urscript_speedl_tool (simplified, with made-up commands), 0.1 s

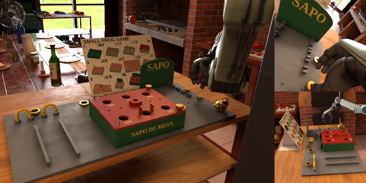R 315 421 1110, 0 100 0, -28 0 96, 39, tips 19 27 149, 30 85 150, 8 85 150, -13 48 79. Base. Camera 522, 1 39 92, 100 -3 0

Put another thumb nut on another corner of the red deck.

speedl(in_tool([-0.033, -0.002, 0.112, -0.03, 0.00, -0.12]), a=5)
rq_move(170)
set_thumb([0.000, 0.000, 0.000])
set_index([0.000, 0.000, 0.000])
set_middle([0.000, 0.000, 0.000])
set_ring([0.000, 0.000, 0.000])
set_base([0.000, 0.000, 0.00])
